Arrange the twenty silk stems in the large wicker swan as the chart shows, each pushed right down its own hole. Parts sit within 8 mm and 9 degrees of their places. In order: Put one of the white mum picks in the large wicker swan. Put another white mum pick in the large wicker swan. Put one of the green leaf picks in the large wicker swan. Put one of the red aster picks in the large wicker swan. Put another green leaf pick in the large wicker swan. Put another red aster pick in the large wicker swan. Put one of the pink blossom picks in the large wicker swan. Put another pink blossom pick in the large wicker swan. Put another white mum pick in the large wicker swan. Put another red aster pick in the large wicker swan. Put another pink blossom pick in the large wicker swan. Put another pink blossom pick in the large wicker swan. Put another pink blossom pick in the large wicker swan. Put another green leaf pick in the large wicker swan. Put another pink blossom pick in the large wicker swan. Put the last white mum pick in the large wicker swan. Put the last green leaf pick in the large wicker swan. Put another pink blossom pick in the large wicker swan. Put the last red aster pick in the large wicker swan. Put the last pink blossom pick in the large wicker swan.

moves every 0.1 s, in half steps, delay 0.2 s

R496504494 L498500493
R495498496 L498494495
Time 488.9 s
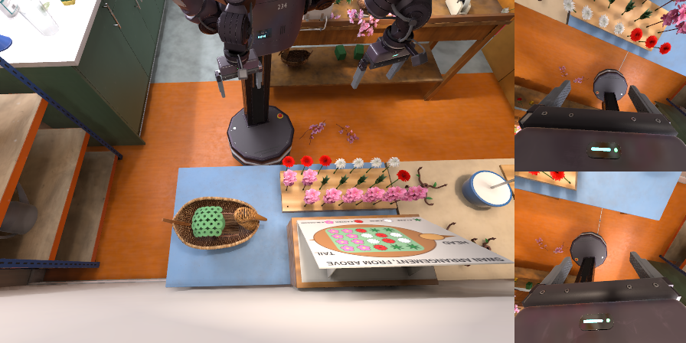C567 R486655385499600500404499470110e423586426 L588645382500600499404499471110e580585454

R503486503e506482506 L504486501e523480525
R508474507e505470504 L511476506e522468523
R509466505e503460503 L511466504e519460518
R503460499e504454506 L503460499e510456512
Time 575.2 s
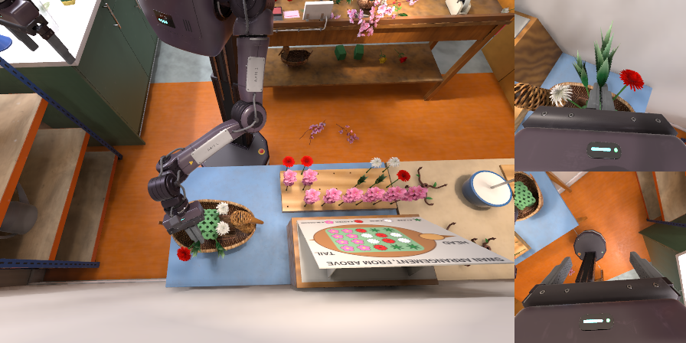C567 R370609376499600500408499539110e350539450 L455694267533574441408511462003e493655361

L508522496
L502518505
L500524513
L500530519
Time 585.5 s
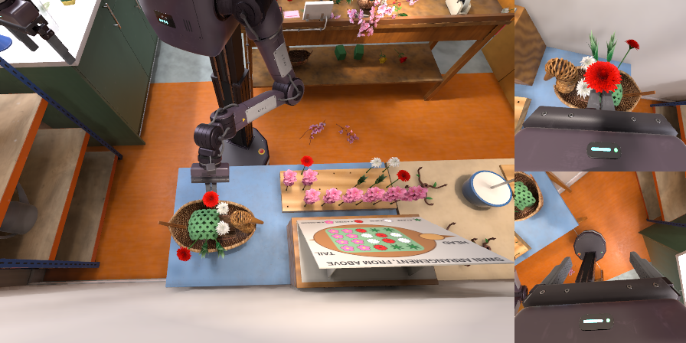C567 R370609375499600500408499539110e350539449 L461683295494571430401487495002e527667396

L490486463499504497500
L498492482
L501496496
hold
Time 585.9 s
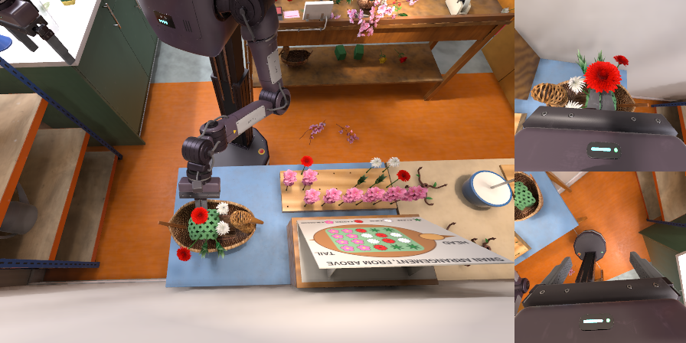C567 R370610375499600500408499539110e350539450 L457679283494572431401490498002e515669387

hold
L501514485
L500528470
L498530470
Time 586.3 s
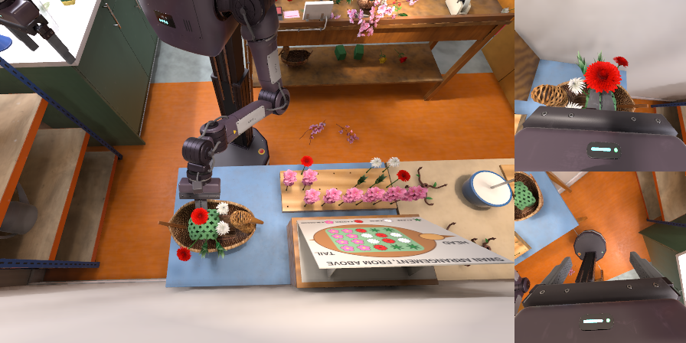C567 R370609376499600500408499539110e350539450 L457679282494572430401490498002e515669387

L499526478
L499520489498500499500
L501518498
L499526504
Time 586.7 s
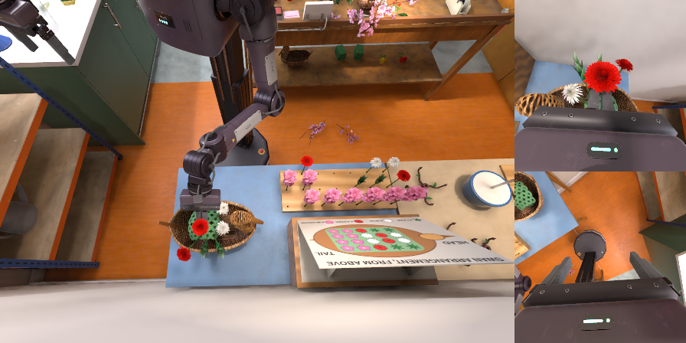C567 R370610375499600500408499539110e350539449 L457686276494572431401490498002e511669386

L497534508
L497536509
L498536506
L499520504
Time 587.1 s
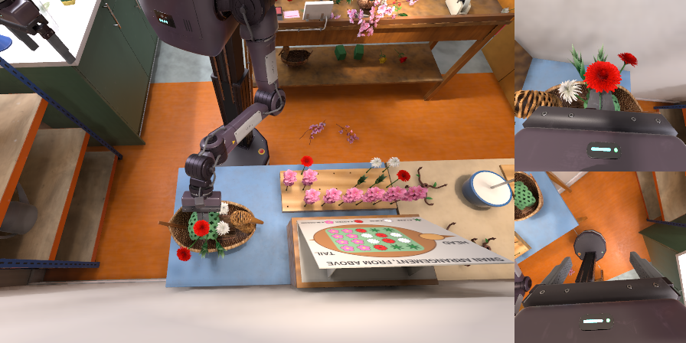C567 R370609376499600500408499539110e350539450 L456692277494571430401490498002e511669387

hold
hold
hold
hold
hold
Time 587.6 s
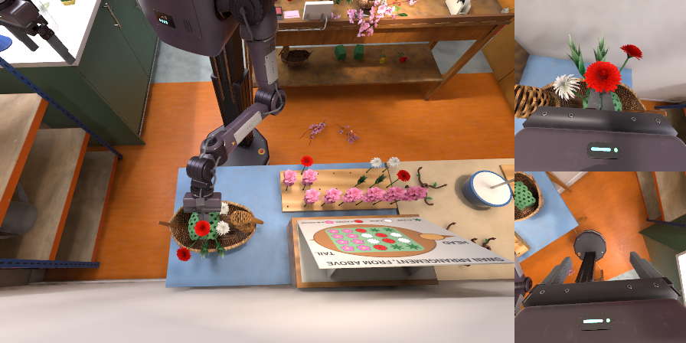C567 R370609375499600500408499539110e350539449 L456696277494572430401490498002e511670388

L502496501
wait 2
L502498501
hold
L502498501500500500514
L502498501500500500513
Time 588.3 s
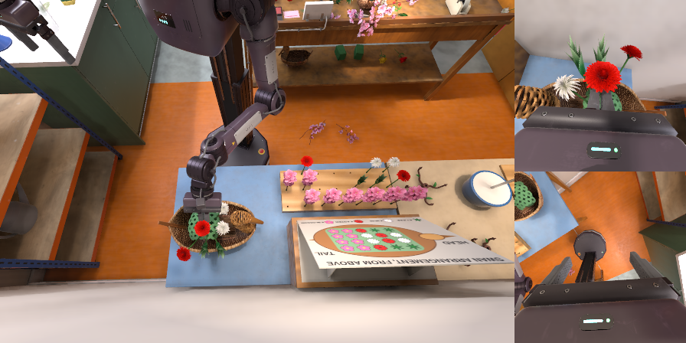C567 R370609375499600500408499539110e350539450 L456696277494572430401490498002e511670388

hold
hold
hold
hold
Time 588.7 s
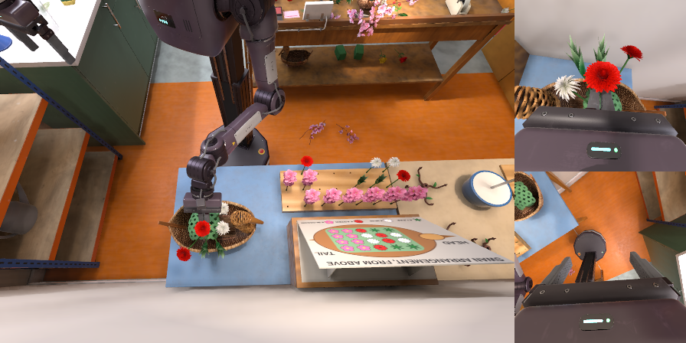C567 R370609375499600500408499539110e350539450 L456696277494572431401490498006e511670388

hold
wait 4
L501500504
hold
hold
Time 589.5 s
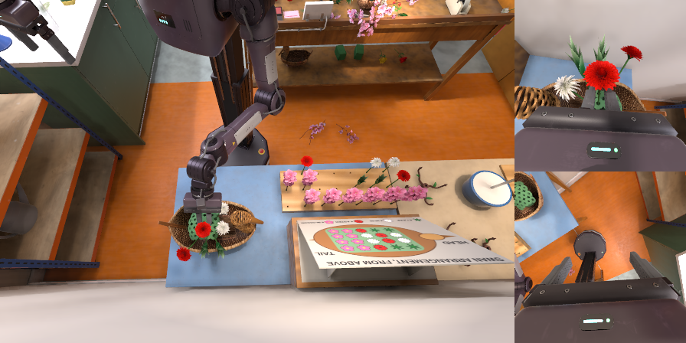C567 R370609375499600500408499539110e350539450 L456696277494572431401490498015e511670388

hold
L503476522
L504454544497500501500
L510448552487504506500
L517452548477508511509e553498550
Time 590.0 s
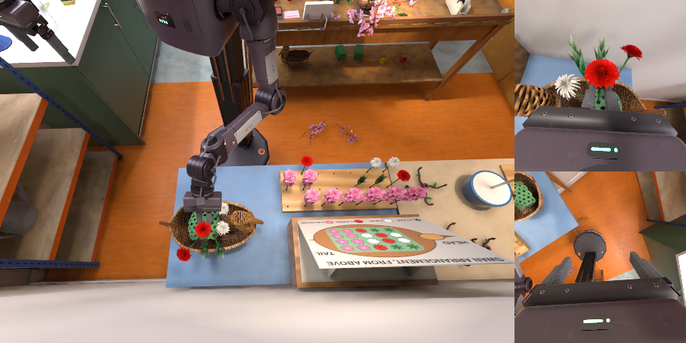C567 R370609375500600500408499539110e350539450 L456694279494572431401490498015e512670389

L520458541472510514500e554496563
L520466532469510517500
L522472529467510516500
L522474529467510516500
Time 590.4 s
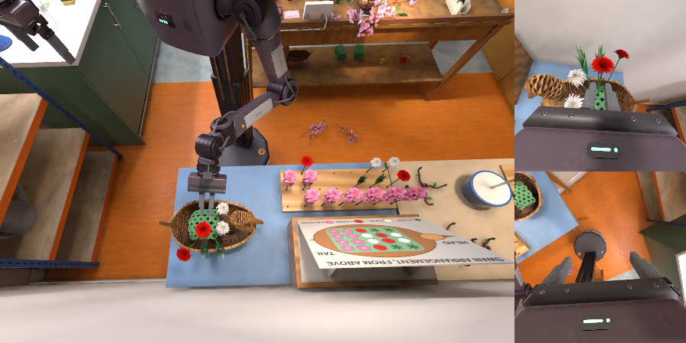C567 R370609376500600500408500539110e350539450 L459684289486560421402483505015e524669400

L523476531467510516500
L525478532467510516500
L528478535467510516500
L532480541465508515500
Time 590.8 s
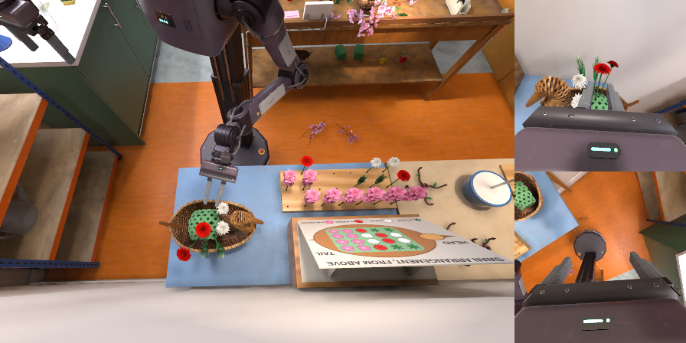C567 R370609375500600500408499539110e350539449 L464678295473537411405474518024e534665415

L537482545465508515500
L542484549465506515500
L554488557463504515500
L565494563464504513500
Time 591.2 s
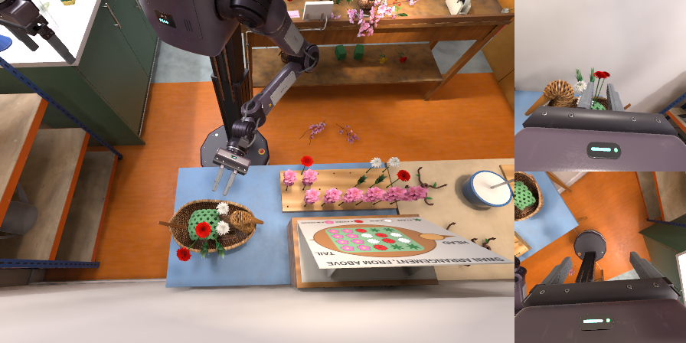C567 R370609375500600500408499539110e350539449 L471674304464510407410469531024e543658427

L576500567469502510500
L587508566472500507500
L592516564477500505500
L592520557482498502500
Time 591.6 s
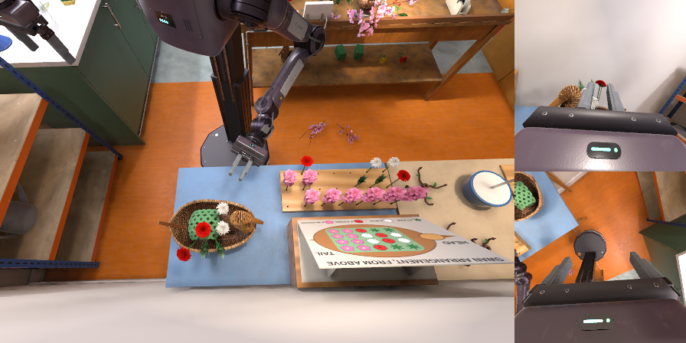C567 R370609375500600500408499539110e350539449 L484672317461483409414470542024e547649439

L595524550486498497500
L599526545491498495500e502480520
L601530537496496494500e501484515
L601532531499496491500
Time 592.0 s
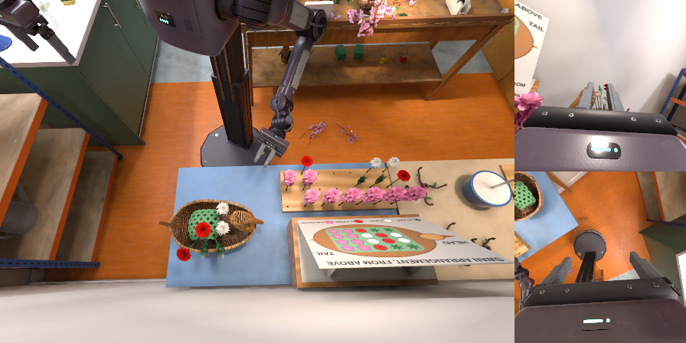C567 R370609375499600500408499539110e350539449 L504677329462471412415475546024e547643447

L602534525504496489500
L604536519509496486500
L603540508512498483500
L601546497517498481500
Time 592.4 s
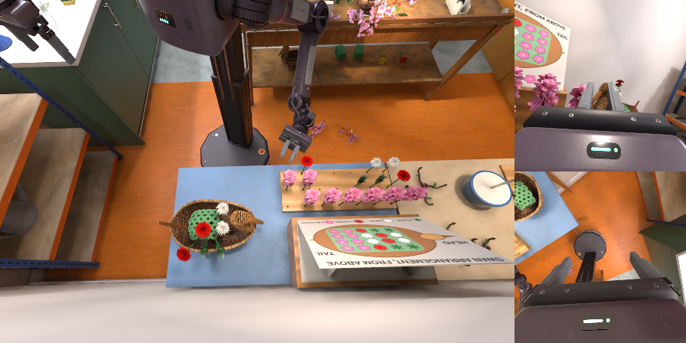C567 R370609375499600500408499539110e350539449 L527684336461473412412481544024e548639450

L595552482522496478500
L587558469525496477500
L576562457527498476500
L563564448529498476500
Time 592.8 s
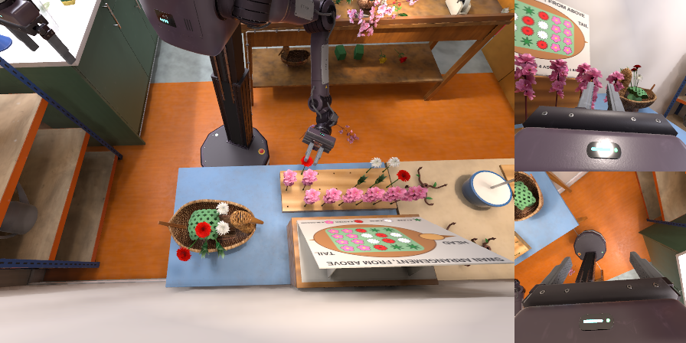C567 R370609375499600500408499539110e350539449 L549694335460490409409489541024e554636445

L549564443527498476500
L539560444525500477500
L526546454521500482500
L516532465515498486500
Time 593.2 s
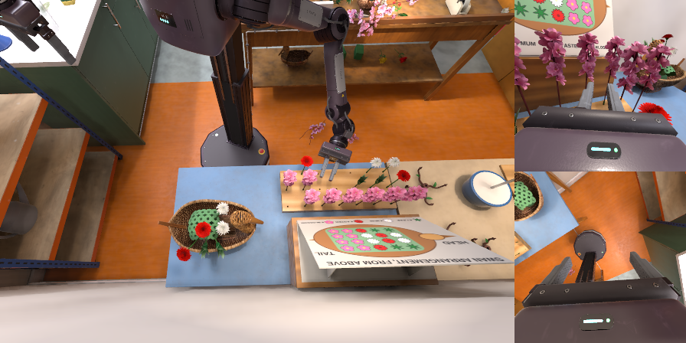C567 R370609375499600500408499539110e350539449 L564708324462516409408497539024e561635431

L506516483509498493500
hold
hold
hold
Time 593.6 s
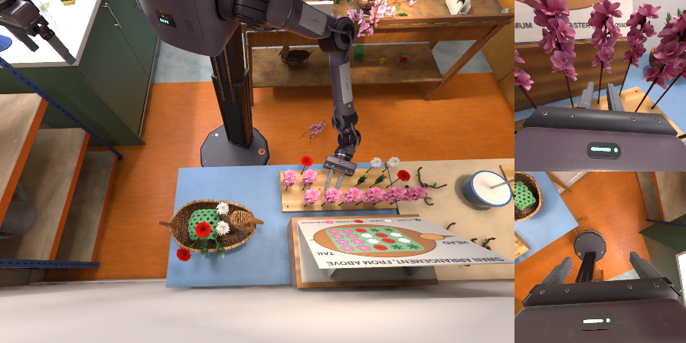C567 R370609375499600500408499539110e350539449 L568716315464530412408502538024e564635422

hold
hold
L497498501
L495498502
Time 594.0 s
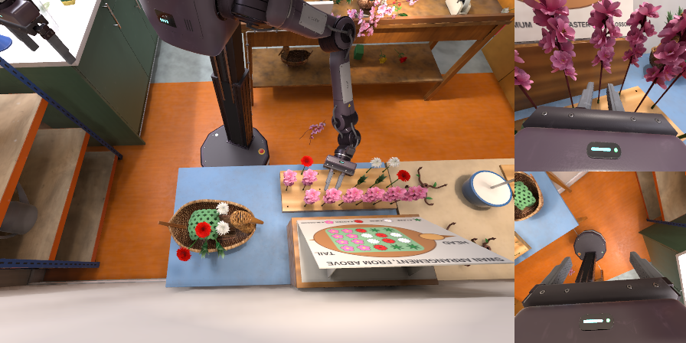C567 R370609375499600500408499539110e350539449 L568716315464531412408502538024e564634422

hold
hold
hold
hold
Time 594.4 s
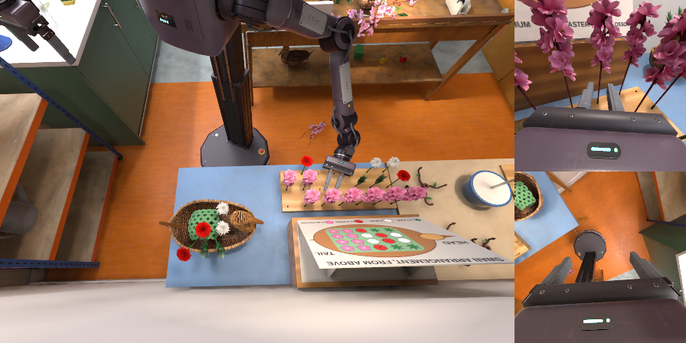C567 R370609375499600500408499539110e350539449 L567716315464531412408502538024e564634422

L491508478500502500500
L482516456502502501500
L480516449
L482512460
L489506482
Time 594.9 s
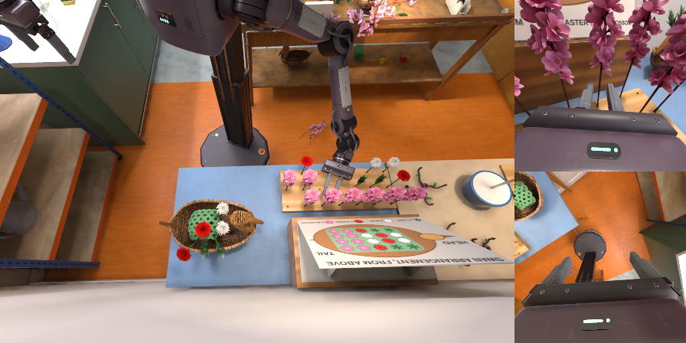C567 R370609376499600500408499539110e350539449 L565718310463531412408501539024e563637418

L496500499
hold
L499496504500500500476
hold
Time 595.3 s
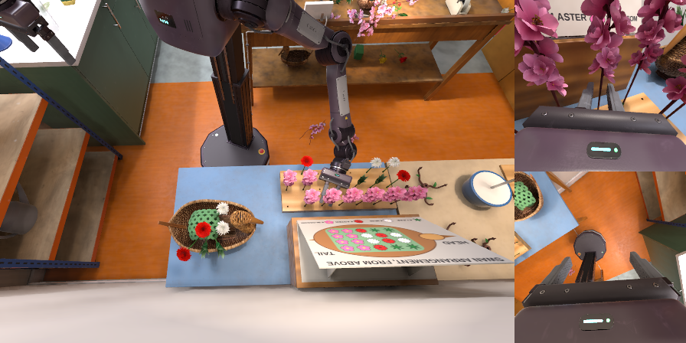C567 R370609375499600500408499539110e350539449 L563721305463531412408501539024e561640414

hold
hold
hold
hold
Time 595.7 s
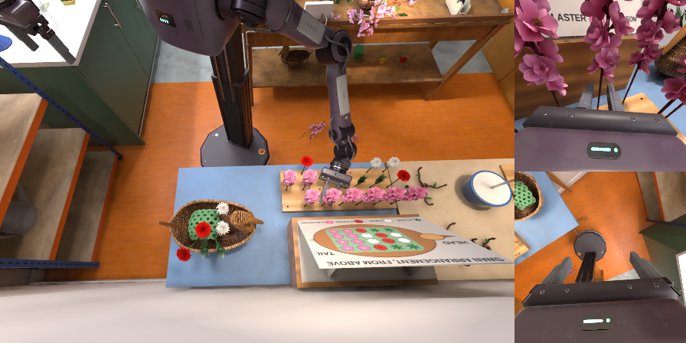C567 R370609375499600500408499539110e350539449 L563720305463532412408501539024e561640414

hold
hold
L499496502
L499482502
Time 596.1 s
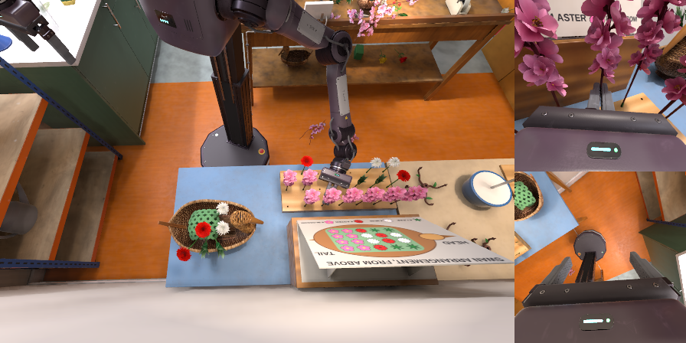C567 R370609375499600500408499539110e350539449 L563720305463531412408501539002e561640414

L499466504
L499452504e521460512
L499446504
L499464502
